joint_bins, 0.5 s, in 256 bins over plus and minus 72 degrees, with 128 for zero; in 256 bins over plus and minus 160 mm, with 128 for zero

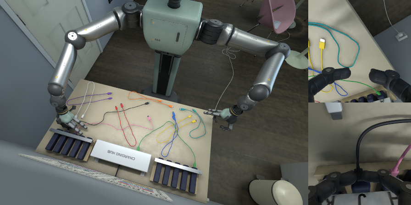R joints 85 46 -114 53 -42 11 13, 722 -478 41, 40 4 -92, -5 100 2, 7, tips 0 -14 130, 23 103 128, 0 10 131, -23 100 131. L joints 103 85 -109 111 -70 2 -13, 464 439 138, 20 -15 -97, 63 78 1, 25, tips 0 23 129, 23 -103 129, 0 -20 131, -23 -103 129. Torso joints 769. Base. Camera 855 93 966, -46 -8 -89, -26 96 5

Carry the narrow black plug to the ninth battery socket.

127 121 127 116 128 135 125 0 128 128 128 128 128 128 128 128 128 128 129 127 128 127 128 127 128 128 128 51 128 128 128 128 128 128 128 128 128 128 128 128 128 128 128 128
